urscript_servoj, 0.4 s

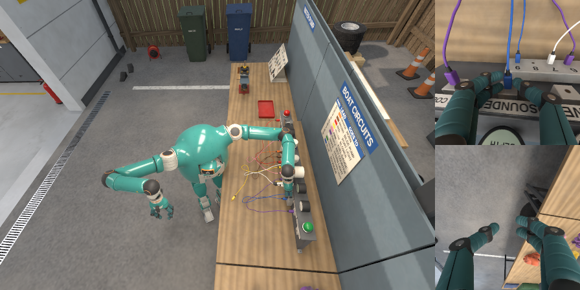R joints 125 109 -80 126 110 -100 -27, 341 -369 1155, 21 -9 -97, 33 94 -2, 28, tips 0 -23 145, 12 22 147, -12 22 147. L joints 73 76 -49 103 80 -94 7, 509 348 985, 19 11 -98, -81 58 -9, 15, tips 0 17 145, 12 -16 146, -12 -14 147. Torso joints 466. Base. Camera 827 -228 2197, -57 24 -78, 46 88 -7
servoj([2.1823, 1.9005, -1.4046, 2.1912, 1.9226, -1.7433, -0.4667]) # right
rq_move(199) # right
set_thumb([0.000, -0.023, 0.145]) # right
set_index([0.012, 0.022, 0.147]) # right
set_middle([-0.012, 0.022, 0.147]) # right
servoj([1.2763, 1.3316, -0.8489, 1.7971, 1.3877, -1.6359, 0.1273]) # left
rq_move(224) # left
set_thumb([0.000, 0.017, 0.145]) # left
set_index([0.012, -0.016, 0.146]) # left
set_middle([-0.012, -0.014, 0.147]) # left
set_torso([0.466])
set_base([0.000, 0.000, 0.0000])

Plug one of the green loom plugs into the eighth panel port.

servoj([2.1815, 1.8993, -1.4053, 2.1902, 1.9222, -1.7427, -0.4668]) # right
set_thumb([0.000, -0.022, 0.146]) # right
set_middle([-0.012, 0.023, 0.147]) # right
servoj([1.3995, 1.3117, -0.8301, 1.9737, 1.4905, -1.7747, 0.3460]) # left
rq_move(200) # left
set_thumb([0.000, 0.023, 0.145]) # left
set_index([0.012, -0.021, 0.146]) # left
set_middle([-0.012, -0.022, 0.147]) # left
